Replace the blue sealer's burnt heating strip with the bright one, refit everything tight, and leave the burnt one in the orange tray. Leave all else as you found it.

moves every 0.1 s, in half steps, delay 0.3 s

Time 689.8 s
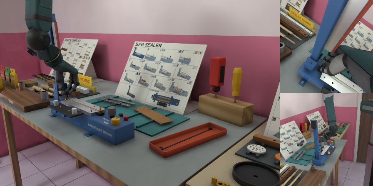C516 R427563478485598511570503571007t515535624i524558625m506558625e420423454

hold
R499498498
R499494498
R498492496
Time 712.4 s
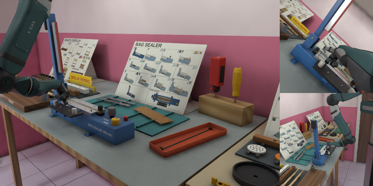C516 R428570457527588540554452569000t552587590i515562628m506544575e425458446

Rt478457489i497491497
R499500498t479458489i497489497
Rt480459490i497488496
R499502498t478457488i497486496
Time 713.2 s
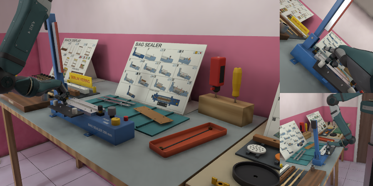C516 R428570457527588540554452569000t552587590i515559627m506544575e425459446

Rt479458490i500482494
Rt480459490i501481494
Rt478457489i501476491
R496500497t478457489
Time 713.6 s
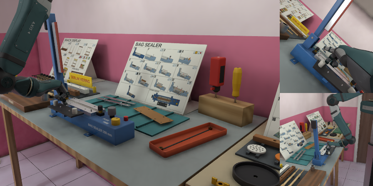C516 R428570457527587540554452569000t552587590i515558627m506544575e425459446

Rt479459490
R493502499t477460490i489474488
R488504497498498501500t474458489i484478489
Rt475460490i486477489
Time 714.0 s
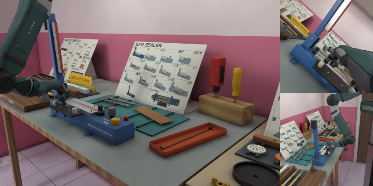C516 R429570457527587540554451569000t554586590i525556627m506544575e425459446

Rt475460490i487479490
Rt474459489i492482490
Rt476460490i492485492
Rt476461490i493486492
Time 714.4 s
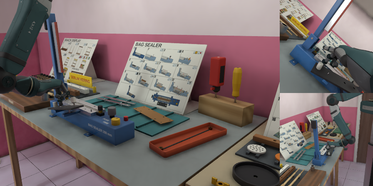C516 R428570458527587541553451569000t556586590i525545624m506544575e425458447

Rt475459489
Rt475459489
Rt476461490
Rt476461490i493487493
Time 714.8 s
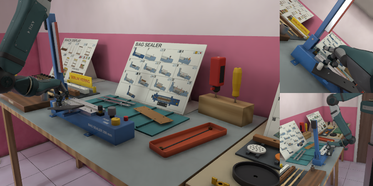C516 R427569458527587541553451569000t555586590i523544623m506544575e425458447

Rt476461490i494487493
Rt476460490i493488493
R499504498t475460489
R499502498t476461491i492489494
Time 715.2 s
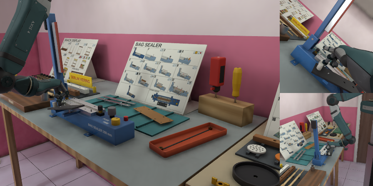C516 R428569458527587541553451569000t555586590i523543623m506544575e425458447

R499500498t476461490i492491495
R499498498t475460489
R500496500t475460489
R500494500t476461490
R500492500t476462491
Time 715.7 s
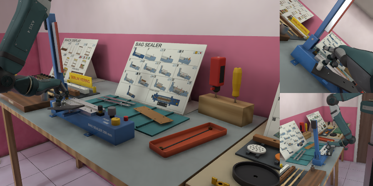C516 R427569457527588540553452570000t555586590i523541622m506544575e425458447

R500488500t475460489i495495496
R500484500t476462490i493503501
R500478500t476462491i491507502
R503470501498500501500t475460490i491508503
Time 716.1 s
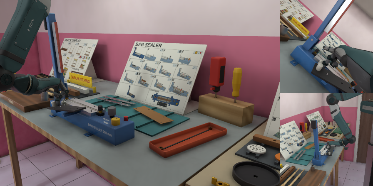C516 R427568457527588540553452570000t555586590i521539621m506544575e425457447

R510466502492502506500t478461490i494501500
R518466505483502510500t478461491
R520472506477502513500t477459489i495497498
R522476505475502516500t477459489
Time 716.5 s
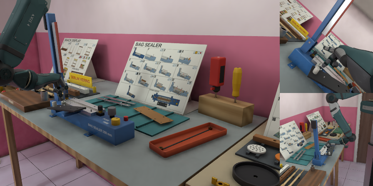C516 R427564457526588540553452570000t553586590i517550625m506544575e426453448

R522478505476504516500t478461491
R520480504478502515500t478461490
R512486501485502509500t477459489i495497498
R507494501t478461490
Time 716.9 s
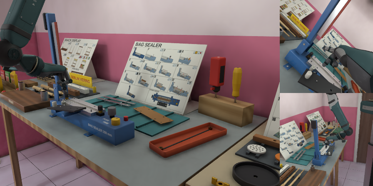C516 R431558458519595526558467575000t553586590i516553626m506544575e429436448

R502500499498500501500t478461490
R500500500t477459489
Rt480464492
Rt480463495i494503499
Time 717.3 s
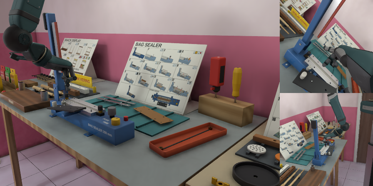C516 R433555458512598516561480577000t553586590i516552626m506544575e430426447

Rt478455516i493519502
Rt477446526i492538500
Rt475422535i492541498
Rt471405538i493536494
Rt467397537i495523494
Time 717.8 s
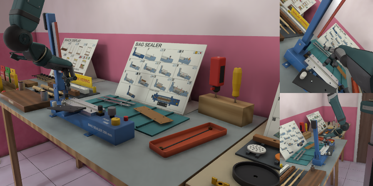C516 R433555458512598516561480577000t554587589i515558627m506544575e430426447

Rt468395536i497512496
Rt471404532
Rt454441510
R500502500498500501500t480494499i498493501
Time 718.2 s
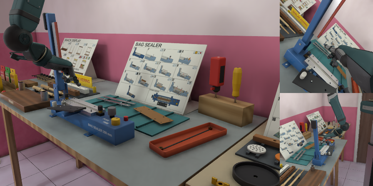C516 R433555458512598516561480577000t556587591i511600625m506544575e430426447

R500504500496502506500t490510498i497487502
R498506501494502510500t494516493
R496506502494504510500t496514488
R497508504492504511500t498513485
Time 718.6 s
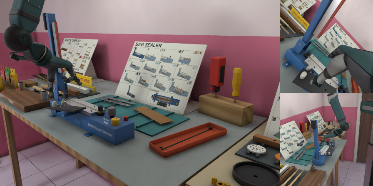C516 R433555458512598516561480577065t524493623i510602624m506544575e430426447

R499508503492504511500t500513489
R499506503492502511500t500513494i497514496
R498504501t500512498
Rt500512499
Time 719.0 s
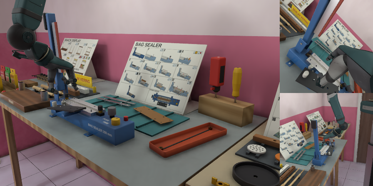C516 R433557458505599510564489576036t518514610i512587628m506543575e429423447

Rt500510500
Rt500501500i498502499m500500499
Rt499493500i498504499
Rt500502500i497494500
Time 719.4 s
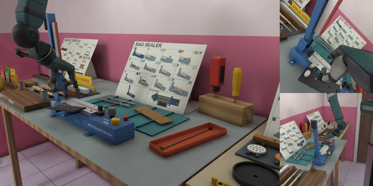C516 R432558458501600507565494576028t518527606i511596626m506544575e429422447

hold
Ri496492500
Rt500499500i496495496
Ri496496495
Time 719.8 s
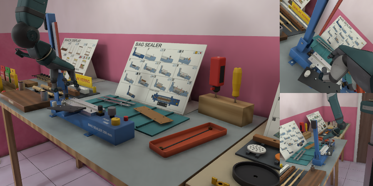C516 R432558458501600507565494576028t518527606i511597626m506544574e429422447

Rt499493500i497494491
Ri499490485
Ri499490487
Ri500491491
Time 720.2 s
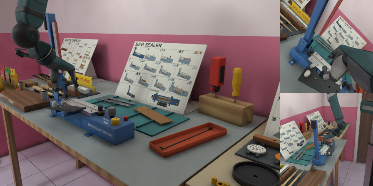C516 R432558458501600507565494576020t518531607i512588624m506544574e429422447

Rt500498500i500491496
Rt500496500i500492498
Ri500490499
Rt500501499i500496498
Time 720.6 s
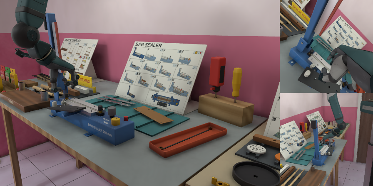C516 R432558458501600507565494576020t517525606i516577610m506544574e429422447

Rt501510497i501491496m500500498
Rt501511500i500494500m500500501
Ri499496501m500500501
Rt500499502i499498502
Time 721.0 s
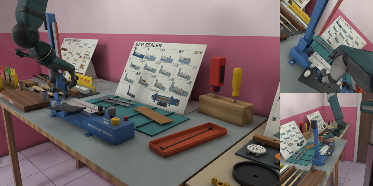C516 R432558458501600507565494576018t517523606i517567608m506544574e429422447

Rt499498500
Rt499500500
Rt500503500
Rt501505498i501493497m500500499
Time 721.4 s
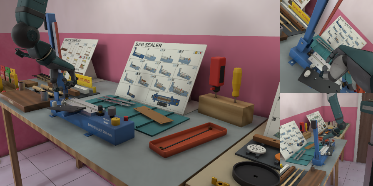C516 R432558458501600507565494576005t518533606i518562608m506543574e429422447

Rt500502500i499499500m500500501
Rt501503498i500496498m500500499
R498506501t500499501i499502501m500500501
R496522500499500503500
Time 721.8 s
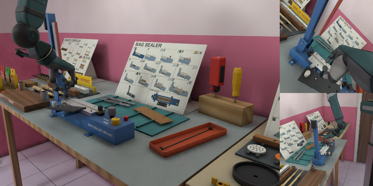C516 R432558458501600507565494576003t518533606i518560608m506543574e429422447

R494532501
R495536503499502503500
R495528503499502503500
hold
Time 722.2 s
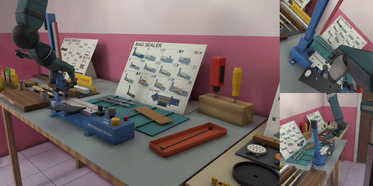C516 R432561458500600507565495576002t518534606i518559608m506543574e429425448

hold
R500500500500500500500
hold
Rt500502499i499498499
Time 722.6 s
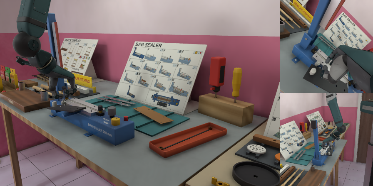C516 R431565458499600506566496575003t518534606i518560608m506543574e429429448

Rt500507497i500494497m500500498
Rt500503499i500497499m500500499
Rt501507497i501493497m500500498
Rt500498502i499502502m500500501
Rt500501500i499498500m500501500
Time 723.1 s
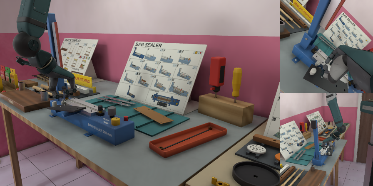C516 R431565459499600506566496575000t518537605i519557607m506543573e429429448

Rt499497502i498504502m500501502
hold
Rm500500501
R500502500
R499510498498496496500i499500500
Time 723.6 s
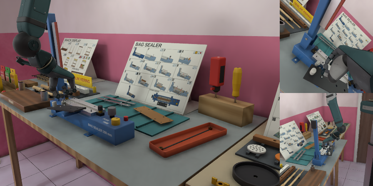C516 R431565458499600506566496575000t518538605i519556607m506544573e429429448

R497516499498494496500
R497518499498494496500
R498518501
R500518500
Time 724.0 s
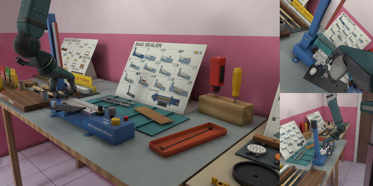C516 R431566458499600506565496576000t517537606i518558608m506544574e429429448

R500514500
R500508500
hold
hold
